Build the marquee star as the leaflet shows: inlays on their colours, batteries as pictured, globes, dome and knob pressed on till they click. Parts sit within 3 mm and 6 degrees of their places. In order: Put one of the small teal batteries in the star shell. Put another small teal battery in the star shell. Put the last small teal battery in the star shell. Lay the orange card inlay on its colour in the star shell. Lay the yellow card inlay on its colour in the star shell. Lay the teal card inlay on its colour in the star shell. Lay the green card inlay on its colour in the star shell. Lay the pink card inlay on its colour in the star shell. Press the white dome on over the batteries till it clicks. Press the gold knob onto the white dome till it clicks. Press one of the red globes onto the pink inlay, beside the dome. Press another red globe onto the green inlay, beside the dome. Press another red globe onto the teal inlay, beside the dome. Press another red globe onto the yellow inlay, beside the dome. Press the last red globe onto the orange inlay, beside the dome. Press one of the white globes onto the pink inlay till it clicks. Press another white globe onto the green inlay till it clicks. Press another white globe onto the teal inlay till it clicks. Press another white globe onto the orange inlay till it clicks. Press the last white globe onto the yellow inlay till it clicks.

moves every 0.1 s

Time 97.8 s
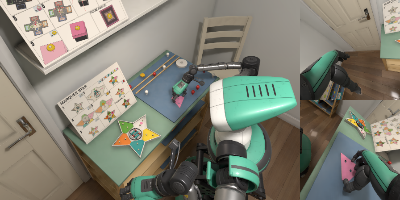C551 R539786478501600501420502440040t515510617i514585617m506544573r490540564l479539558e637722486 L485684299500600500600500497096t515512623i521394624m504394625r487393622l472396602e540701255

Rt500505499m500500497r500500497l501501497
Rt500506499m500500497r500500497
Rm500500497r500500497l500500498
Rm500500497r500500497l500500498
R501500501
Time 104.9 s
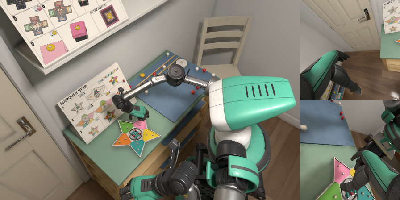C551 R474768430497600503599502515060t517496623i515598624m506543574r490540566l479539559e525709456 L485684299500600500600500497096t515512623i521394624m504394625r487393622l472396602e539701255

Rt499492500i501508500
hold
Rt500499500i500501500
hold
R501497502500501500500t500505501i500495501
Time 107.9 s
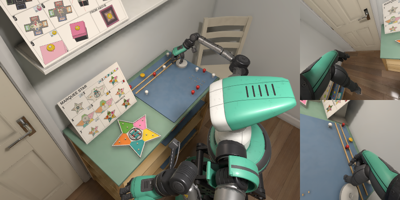C551 R541764545502600499400502503019t515523625i515571626m506543574r490540566l478539560e625726494 L485684299500600500600500497096t515512623i521394624m504394625r487393622l472396602e540701255

R526508547501538501500e513501493
R524518544501536501500e509500495
R520524536501529500500e506501496
R513521524502520500500e503501498
R506514513502511500500
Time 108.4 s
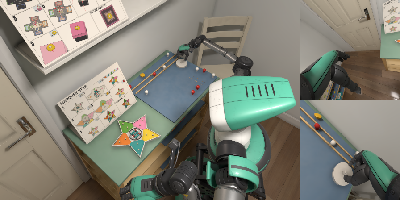C551 R551773564500600499415500553019t515523625i515571626m506543574r490540566l478539560e629727491 L485684299500600500600500497096t515512623i521394624m504394625r487393622l472396602e539701255

R502506504501504500500
hold
hold
hold
hold
R499506500t500505500i500497500
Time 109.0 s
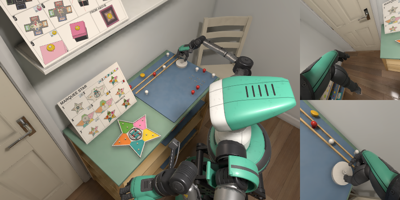C551 R552774565500600500416500555019t515523625i515571626m506543574r490540566l478539560e629727491 L485684299500600500600500497096t515512623i521394624m504394625r487393622l472396602e539701255

R499513499t500507500i500494500
R499514499t500507500
R500510500t500506500i500494500
R500506500t500506500i500494500
Rt500501500i500494500
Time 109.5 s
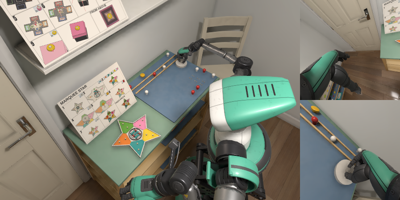C551 R551780564500600500416500555006t515532625i515562626m506543574r490540566l478539560e629727491 L485684299500600500600500497096t515512623i521394624m504394625r487393622l472396602e539701255

Rt500499499
Rt501507498i501494498r500500499l501500499
Rt502515496i502490496m500500497r500500497l501500497
Rt502519495i502487495
Rt501517495m500500497r500500497l501500497
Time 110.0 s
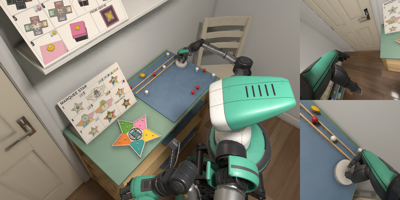C551 R551780564500600500416500554003t515534625i515561625m506543572r490540563l479539557e629727491 L485684299500600500600500497096t515512623i521394624m504394625r487393622l472396602e539701255

Rt501515495i502486495m500500497r500500497l501500498
R500499500m500500497r500500497l500500498
R499494498m500500497r500500497l500500498
R497487495500499500500
R492477485500498500500m500500497r500501497l500501498
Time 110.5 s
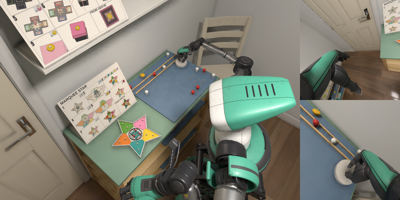C551 R550776563500600500416500554003t515534624i515561625m506544568r490540559l479539554e630727491 L485684299500600500600500497096t515512623i521394624m504394625r487393622l472396602e539701255

R487472475500497500500
R481478464500495500500e506501495
R477487456500494500500m500500497r499501498l500501498e506503496
R475495452499494500500e504501497
R474499451499494500500e502499499
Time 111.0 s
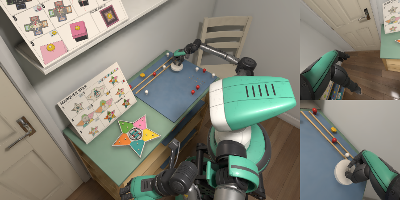C551 R540768544500600500412500547003t515534624i515561625m507544564r490541556l478541551e633727489 L485684299500600500600500497096t515512623i521394624m504394625r487393622l472396602e540701255

R474500452499493500500m500501499r500502499e499498501
R474500452499493500500e497498503
R474499451500493500500e494497504
R474500451500493500500e491497507
R475500452499494500500e488496508
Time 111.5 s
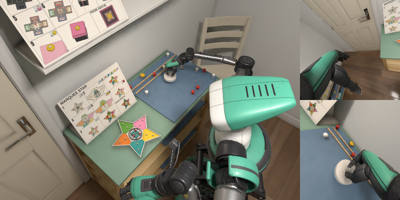C551 R525768516500600500406500534004t515534624i515561625m507545563r490543556l478541551e631725491 L485684299500600500600500497096t515512623i521394624m504394625r487393622l472396602e540701255

R474499452499494500500e485495509
R475500452499494500500e481494512
R474500452500493500500e478495510
R474500452500493500500
R475500452499494500500
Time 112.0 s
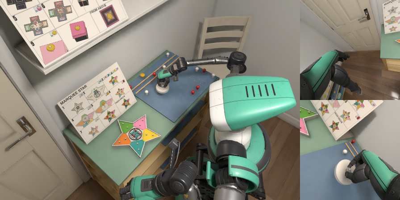C551 R510768490501600500403500523004t515534624i515561625m507545563r490543556l478541551e620722496 L485684299500600500600500497096t515512623i521394624m504394625r487393622l472396602e540701255

R475500452499494500500
R475499452500493500500
R475499452500493500500
R474500452500494501500
R474500452499494501500
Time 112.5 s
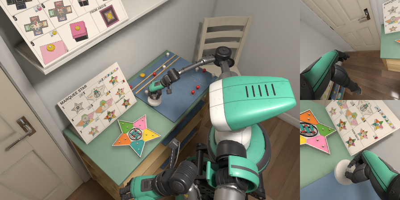C551 R496768464500600500401500512004t515534624i515561625m507545563r490543556l478541551e598717502 L485684299500600500600500497096t515512623i521394624m504394625r487393622l472396602e540701255

R475500452499494500500e451488500
R475500453500494500500e448487495
R475499452500493501500e449488491
R475500452500493501500e451490488
R474499452500494500500
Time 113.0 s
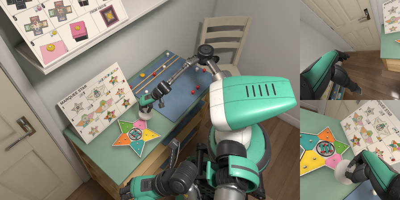C551 R482768439500600500400500500004t515534624i515561625m507545563r490543556l478541551e571711499 L485684299500600500600500497096t515512623i521394624m504394625r487393622l472396602e540701255

R474499453499494500500
R475500453499494501500
R477503456500494501500e460496476
R480507461500494501500e465498476
R485511472
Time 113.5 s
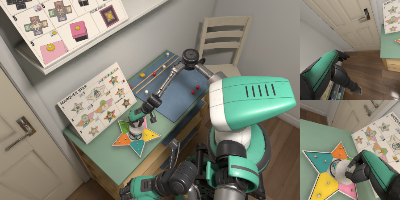C551 R470771415501600500401501489004t515534624i515561625m507545563r490543556l478541551e548708486 L485684299500600500600500497096t515512623i521394624m504394625r487393622l472396602e540701255

R491512483499498500500
R496508493
hold
R501500500500500501500
hold
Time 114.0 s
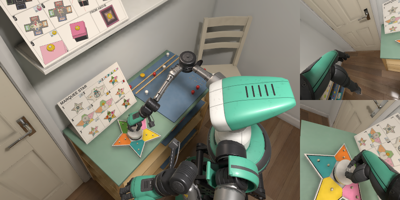C551 R468773412500600500401500488004t515534624i515561625m507545563r490543556l478541551e543710483 L485684299500600500600500497096t515512623i521394624m504394625r487393622l472396602e539701255

hold
R500506501500500501500
R500512500501500502500
R501513500
R500509500
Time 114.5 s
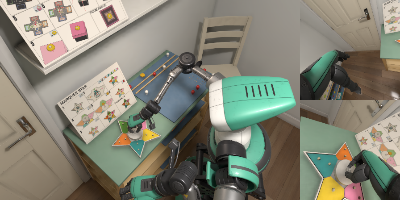C551 R468778412498600501401499488004t515534624i515561625m507545563r490543556l478541551e543712483 L485684299500600500600500497096t515512623i521394624m504394625r487393622l472396602e539701255

R500506500
R500503500
R500501500
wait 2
R500504501
R500507501
R500511501
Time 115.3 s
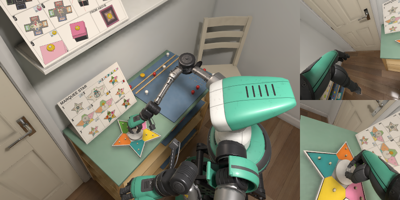C551 R468779412498600500401498488004t515534624i515561625m507545563r490543556l478541551e543713483 L485684299500600500600500497096t515512623i521394624m504394625r487393622l472396602e539701255

R500514501
R500514501
hold
R500508501
R500503501e501497501
